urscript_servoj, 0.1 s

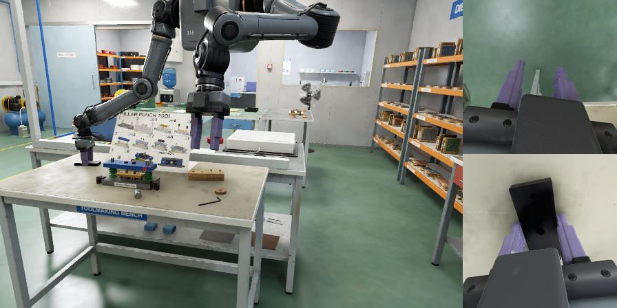R joints 9 10 63 55 10 -67 -15, 248 -620 16, 0 0 -100, -85 -53 0, 44. L joints 56 51 -65 92 -75 -35 126, 546 337 301, 29 11 -95, 11 -99 -8, 42. Torso joints 690. Base. Camera 1094 741 463, -83 -50 -26, -52 85 2
servoj([0.1602, 0.1672, 1.1048, 0.9647, 0.1731, -1.1757, -0.2539]) # right
rq_move(135) # right
servoj([0.9804, 0.8894, -1.1418, 1.6031, -1.3161, -0.6171, 2.1962]) # left
rq_move(142) # left
set_torso([0.690])
set_base([0.000, 0.000, 0.0000])

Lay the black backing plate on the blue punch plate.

rq_move(163) # right
